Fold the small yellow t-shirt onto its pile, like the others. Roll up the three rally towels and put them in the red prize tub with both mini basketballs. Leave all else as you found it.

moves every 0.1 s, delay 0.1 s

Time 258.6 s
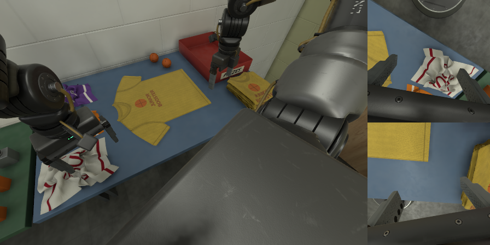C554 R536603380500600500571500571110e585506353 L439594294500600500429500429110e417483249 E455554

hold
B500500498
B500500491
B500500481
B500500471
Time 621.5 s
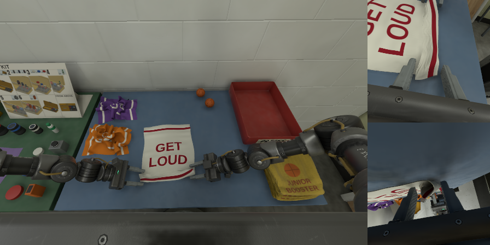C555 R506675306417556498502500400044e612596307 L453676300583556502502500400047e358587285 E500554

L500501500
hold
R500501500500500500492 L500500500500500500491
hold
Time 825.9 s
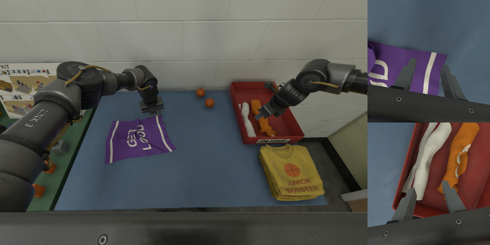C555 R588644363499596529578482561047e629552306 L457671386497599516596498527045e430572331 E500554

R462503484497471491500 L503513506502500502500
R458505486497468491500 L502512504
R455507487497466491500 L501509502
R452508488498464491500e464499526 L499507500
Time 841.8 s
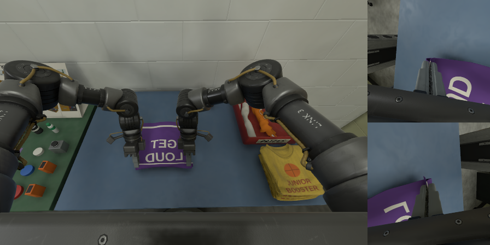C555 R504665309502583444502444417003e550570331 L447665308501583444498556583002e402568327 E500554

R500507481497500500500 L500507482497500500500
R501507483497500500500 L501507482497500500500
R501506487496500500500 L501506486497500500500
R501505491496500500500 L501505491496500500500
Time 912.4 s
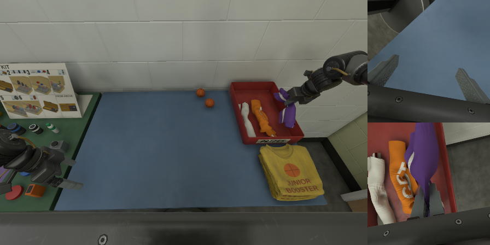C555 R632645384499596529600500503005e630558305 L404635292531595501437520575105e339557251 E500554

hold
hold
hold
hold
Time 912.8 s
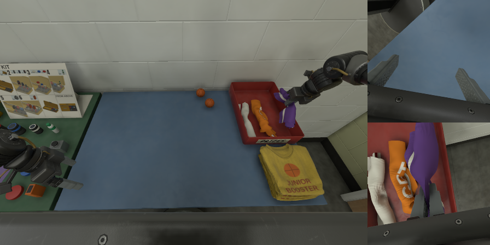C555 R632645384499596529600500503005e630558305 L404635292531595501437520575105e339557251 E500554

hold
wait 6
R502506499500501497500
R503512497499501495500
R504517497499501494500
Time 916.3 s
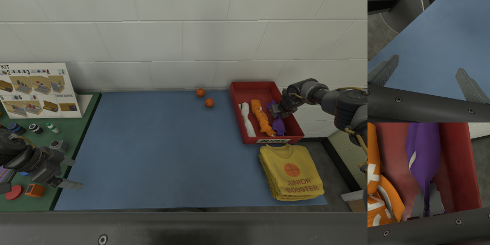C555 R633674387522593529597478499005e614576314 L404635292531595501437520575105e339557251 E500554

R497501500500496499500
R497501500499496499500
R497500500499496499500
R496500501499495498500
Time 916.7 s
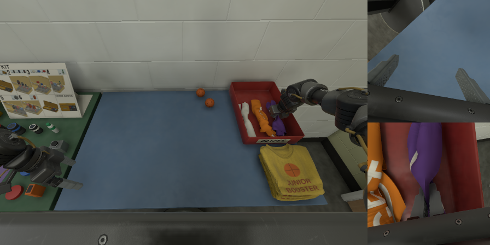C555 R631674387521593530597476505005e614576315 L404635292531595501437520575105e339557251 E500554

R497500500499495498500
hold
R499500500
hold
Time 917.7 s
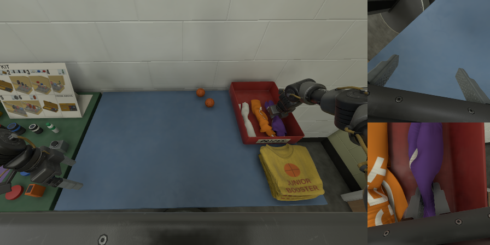C555 R630674387522593530596475509017e614576315 L405635292531595501437520575105e339557251 E500554

hold
R500499500
hold
R501499500500500500517
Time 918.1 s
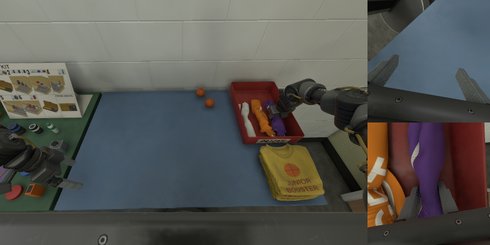C555 R630674387522593530596475509033e614576315 L404635292531595501437520575105e339557251 E500554

hold
hold
hold
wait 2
R498490497
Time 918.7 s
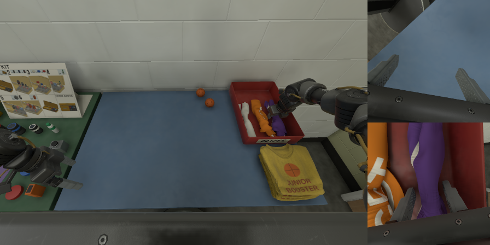C555 R631674387522593530596475509050e614576315 L404635292531595501437520575105e339557251 E500554

R496479495500500501503
R496472494
R495473493500500502500
R495475494
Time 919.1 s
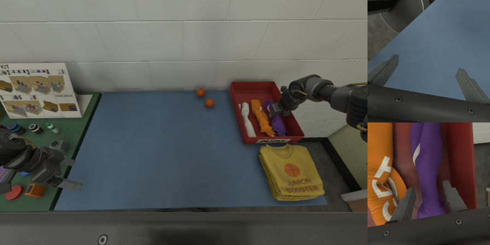C555 R629666385521593530597476509053e621568312 L404635292531595501437520575105e339557251 E500554

R496474495
R496474494499500501500e511481494
R496475494500500502500e511482494
R497484496e506486497
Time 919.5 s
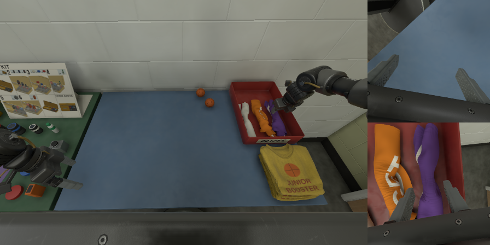C555 R628656383519594529597477509053e626561309 L404635292531595501437520575105e339557251 E500554

Re502494499
hold
hold
hold
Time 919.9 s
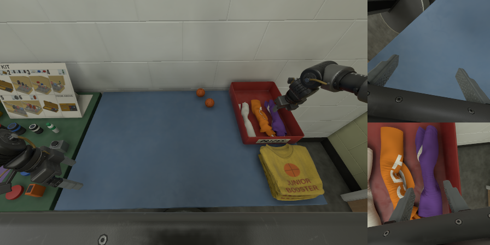C555 R627653382518594530597478509053e626560309 L404635292531595501437520575105e339557251 E500554

B504500500
B516500500
B533500500
B546500500
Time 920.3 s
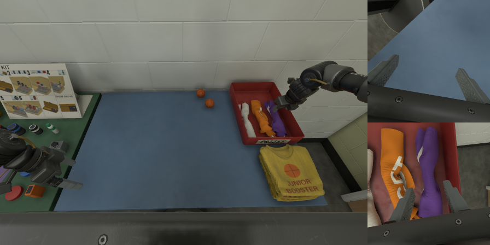C554 R627653383518593531597478509053e626560313 L404634293531595502437519575105e339557256 E500554

B551500499
B548500499
B536500499
B519500500
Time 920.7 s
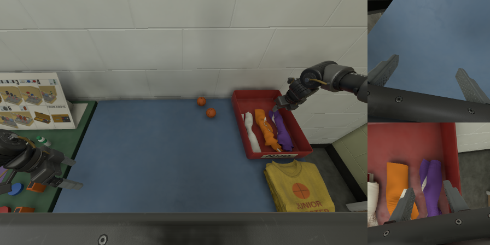C555 R627654381518594529597478509053e626560308 L405635291531595500437521575105e339557251 E500554

R500495494
hold
hold
hold
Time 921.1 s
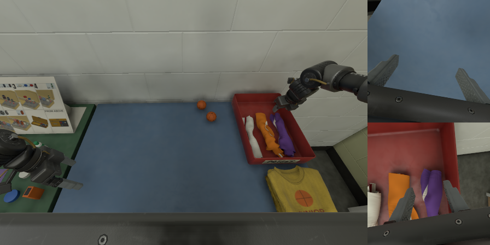C554 R627653383518594530597478509053e626560310 L404635292531595501437520575105e339557253 E500554

hold
hold
hold
hold
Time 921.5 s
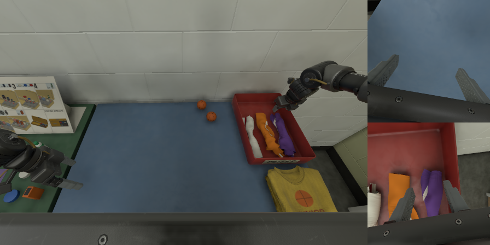C555 R627654382518594530597478509053e626560308 L404635292531595501437520575105e339557251 E500554

hold
hold
R494494500501500501503
R488486499502501502506
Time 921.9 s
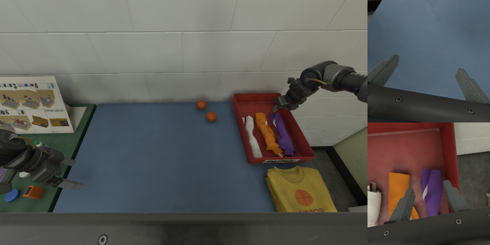C555 R627653382518594530597478509053e627559308 L405635292531595501437520575105e339557251 E500554

R483482498502501503500
R481483497502501503503
R479487497502500503500
R477490498503501503503
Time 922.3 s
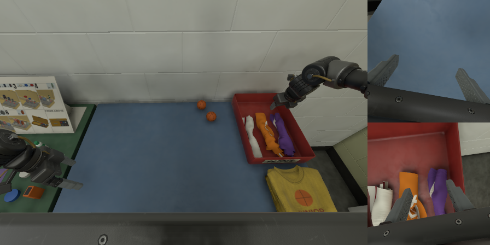C554 R620647382515593533598482507062e629556307 L405635292531595501437520575105e339557252 E500554

R474494498503501504500
R470496496503501504504
R465497494502500505500e498499502
R460496494503501505504e496497504
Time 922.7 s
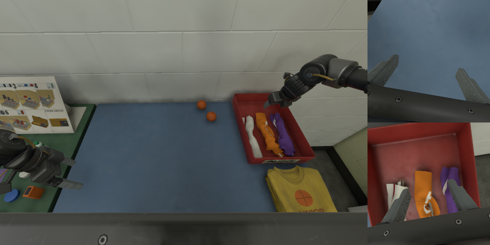C555 R609644380511593536599486506069e629556306 L404635292531595501437520575105e339557251 E500554

R457497494503501505500
R454498493503501505504
R454499493502501506500
R453498493502501505503
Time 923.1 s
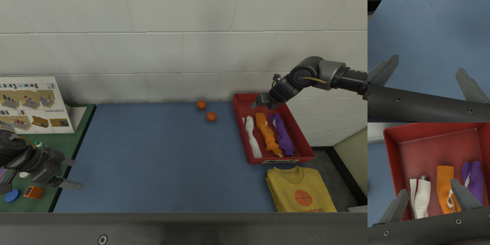C555 R592644378505592540600493504077e627557309 L405635292531595501437520575105e339557251 E500554

R454498494502500504500
R454499494502500504504e483502514
R458499495502500503500e480499515
R461499497502500502500e479501515
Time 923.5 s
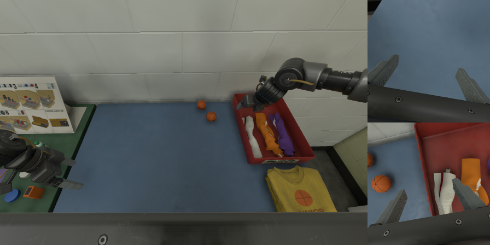C555 R573643375500591543600499503084e620558314 L404635292531595501437520575105e339557251 E500554

R465501498e477503515
R467504499501500501503
R468507499
R470509500
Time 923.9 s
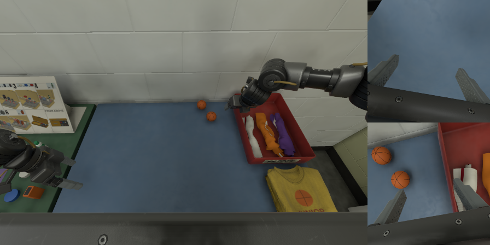C555 R559643375499590544600500503087e611559320 L405635292531595501437520575105e339557251 E500554

R471513500
R472516501501500500503
R473518501
R474519502
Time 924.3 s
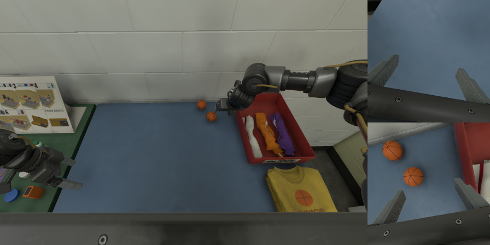C555 R548649375499589545600500503090e601565324 L405635292531595501437520575105e339557251 E500554

R476521502e474512508
R478521503
R486513502
R495505500500500500503
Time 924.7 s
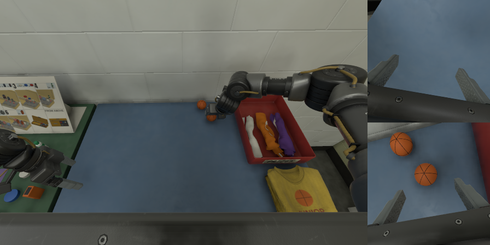C555 R538657376499589545600500503090e592569327 L405635292531595501437520575105e339557251 E500554

hold
hold
hold
hold
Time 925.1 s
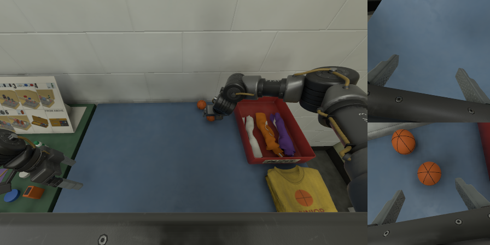C554 R538657376499589545600500503093e592569327 L404635292531595501437520575105e339557251 E500554

hold
R500506504500500500497
R501513508500500500496
R501518510
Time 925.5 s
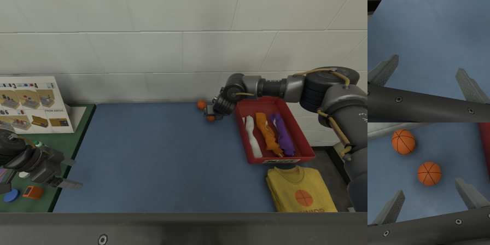C554 R538659377499589545600500503093e592571327 L405635292531595501437520575105e339557251 E500554

R500518510
R500517510
R500517510501500500496
R501516510
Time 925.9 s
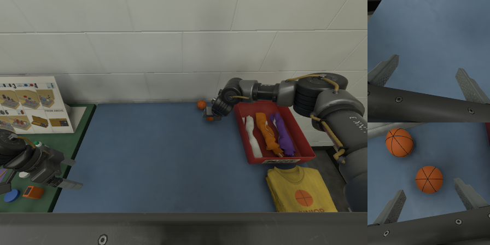C555 R538666381499589545600500503085e589576327 L405635292531595501437520575105e339557251 E500554

R501517509
R500517510
R500516509
R500511506
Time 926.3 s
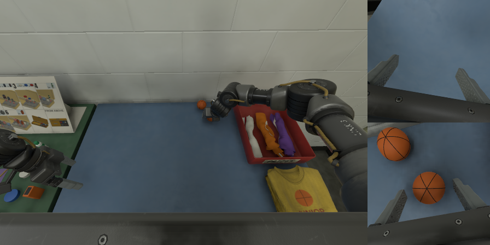C555 R538673385499589545600500503085e585580326 L404635292531595501437520575105e339557251 E500554

Re496499501
hold
hold
hold
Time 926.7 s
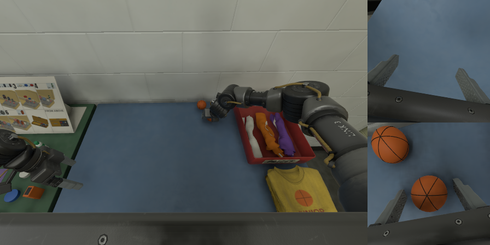C555 R538675386499589545600500503085e584580326 L405635292531595501437520575105e339557251 E500554

R501500500500500500494
hold
hold
hold
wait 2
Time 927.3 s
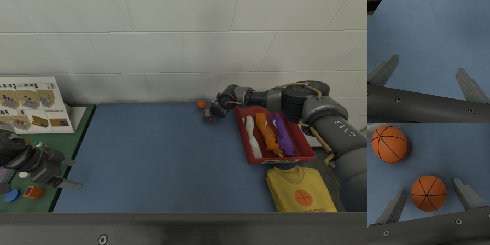C555 R538675386499589545600500503085e585580326 L405635292531595501437520575105e339557251 E500554

R500499500500500500494
hold
R500500500500500500494
hold
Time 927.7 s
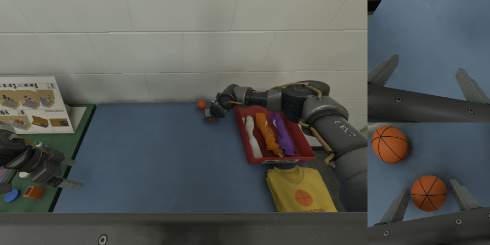C555 R538675386499589545600500503069e585580326 L405635292531595501437520575105e339557251 E500554

R500500500500500500494
hold
R500499500500500500494
hold
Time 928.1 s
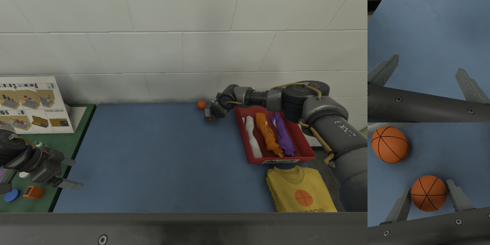C555 R538675386499589545600500503057e584580326 L405635292531595501437520575105e339557251 E500554

R500500500500500500494
hold
hold
hold
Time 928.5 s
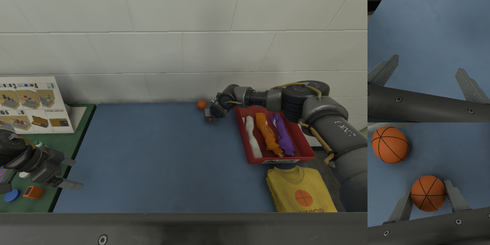C555 R538675386499589545600500503055e584580326 L405635292531595501437520575105e339557251 E500554

R500500499500500500494
hold
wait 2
R501487498500500500504
R502474495
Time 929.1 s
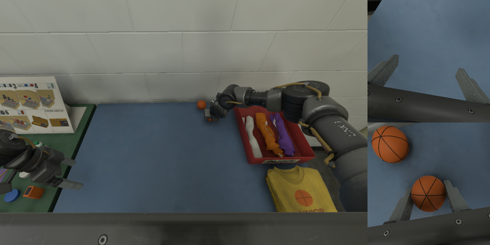C555 R538675386499589545600500503054e585580326 L405635292531595501437520575105e339557251 E500554

R503467494
R504469494
R506471496e511479502
R507473497
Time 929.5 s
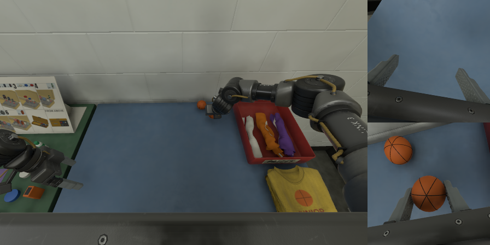C554 R539662384499589546600500503054e591572327 L404635292531595501437520575105e339557252 E500554

R508476497
R509477498
R516478500
R523478502
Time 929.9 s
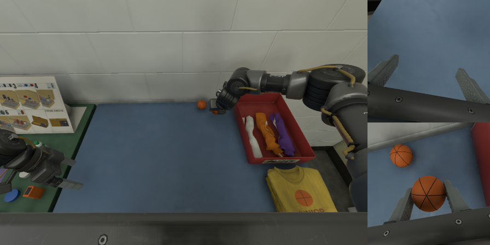C555 R543652383499589546600500503054e596566326 L405635292531595501437520575105e339557251 E500554

R532479503
R539480503501500500500e531483488
R543486503
R545490504501500500500
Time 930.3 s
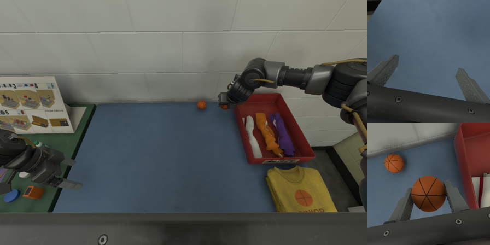C555 R556644384499589546600500503054e608559322 L405634292531595501437520575105e339557251 E500554

R543495505
R544498506501500500500
R545500508501501499500e523499484
R546501509e519497486
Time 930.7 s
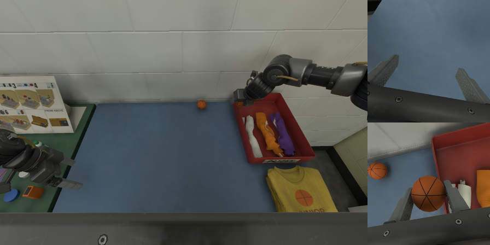C555 R574642386499588547600500503054e619559315 L404634292531595501437520575105e339557251 E500554

R545502510501501499500e517497487
R546503510501500498500
R545503511501500498500
R543503512501501498500
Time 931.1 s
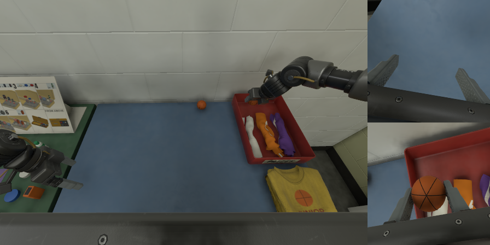C555 R592644390501588548600497502054e625559310 L405635292531595501437520575105e339557251 E500554

R538503512
R534504511501501498500
R532508512
R529514512501500498500
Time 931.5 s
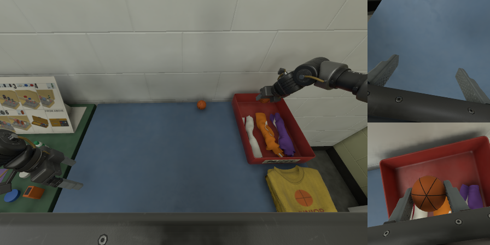C555 R607645395504587549600495501054e626560308 L404635292531595501437520575105e339557251 E500554

R527520513501500498500e492512506
R524525514501500497500e487513508
R519526513501501498500
R513525512
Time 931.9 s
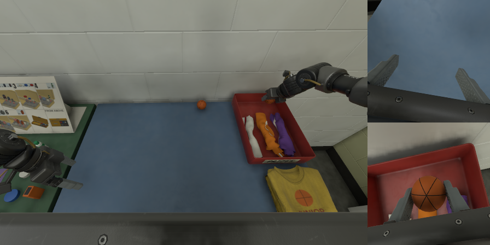C555 R617654400506587549600492501054e622566312 L404635292531595501437520575105e339557251 E500554

R507522509501500499500
R503519508501500499500
R501517508
R500517508
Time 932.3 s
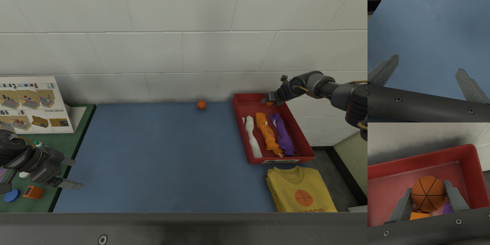C555 R620662404507586550600492500054e615573315 L404635292531595501437520575105e339557251 E500554

R501516507
R501515506
R501514505
R500513505
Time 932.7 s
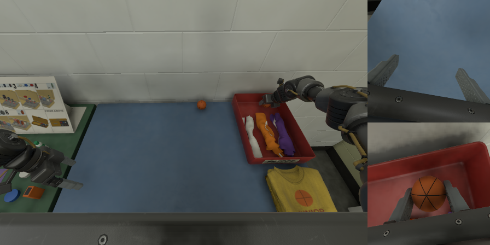C555 R621669407507586550600492500054e608579317 L405635292531595501437520575105e339557251 E500554

R500512504
R500510504
R500507502
hold
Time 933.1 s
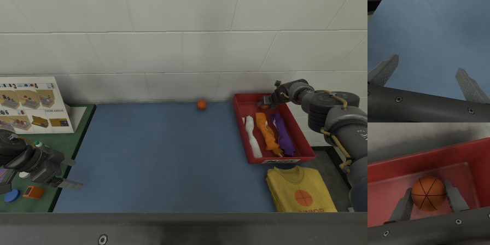C555 R621673408507586550600492500054e600585319 L404635292531595501437520575105e339557251 E500554

hold
hold
hold
hold
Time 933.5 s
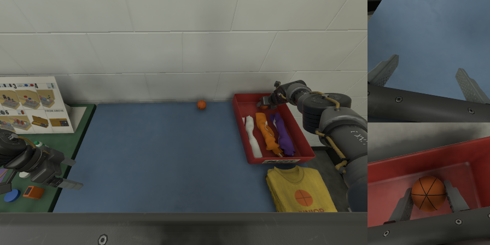C555 R621674408507586550600492500054e599585319 L405635292531595501437520575105e339557251 E500554

R500500500500500500508
hold
R500500500500500500524
hold
hold
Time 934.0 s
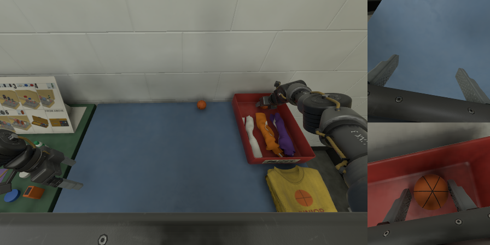C555 R621674408507586550600492500078e599585319 L404635292531595501437520575105e339557251 E500554

hold
hold
hold
hold
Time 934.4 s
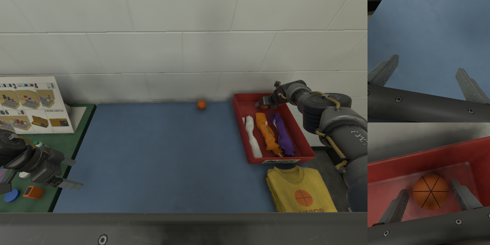C555 R621674408507586550600492500078e599585319 L405635292531595501437520575105e339557251 E500554

hold
hold
R500489494
R500478489500500500503
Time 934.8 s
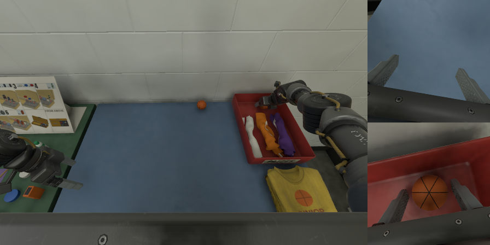C555 R620673408507586550600491500078e603583318 L405635292531595501437520575105e339557251 E500554

R501469486500500501500e548465484
R498472485
R496473486
R494476488
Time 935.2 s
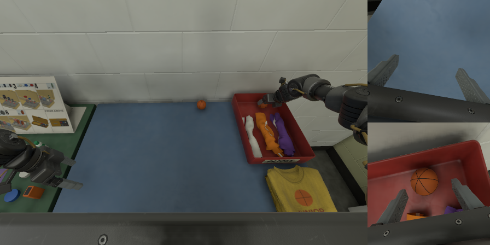C554 R620661402507586550600492500081e618571313 L404635292531595501437520575105e339557252 E500554

R494478490500499501500
R493480491
R489480491500500502503
R482481491
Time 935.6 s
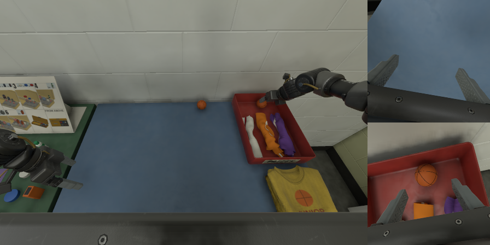C555 R617653398505586551600493501081e625565309 L404635292531595501437520575105e339557251 E500554

R472482491499499502500e504486499
R464483492
R460487493500499502500
R458491495
